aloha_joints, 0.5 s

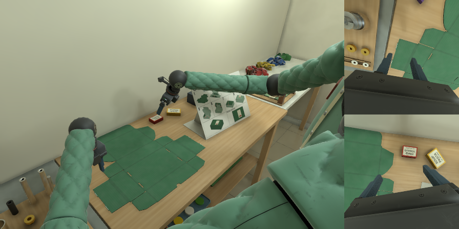R joints 37 44 -47 102 35 -80 33, 836 -310 162, 44 -8 -90, 13 -98 15, 110. L joints 44 36 -55 92 56 -93 38, 795 200 114, -1 -4 -100, -11 -99 4, 50. Torso joints 874. Base. Camera 211 551 770, 47 -71 -53, -83 -56 2
[0.776, 0.623, -0.968, 1.614, 0.981, -1.621, 0.664, 0.45, 0.654, 0.772, -0.823, 1.772, 0.610, -1.391, 0.568, 1.00, 0.874, 0.000, 0.000, 0.000]

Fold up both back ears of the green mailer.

[0.812, 0.434, -1.038, 1.370, 0.938, -1.522, 0.547, 0.45, 0.431, 0.898, -0.806, 1.912, 0.459, -0.520, 0.534, 1.00, 0.874, 0.000, 0.000, 0.002]
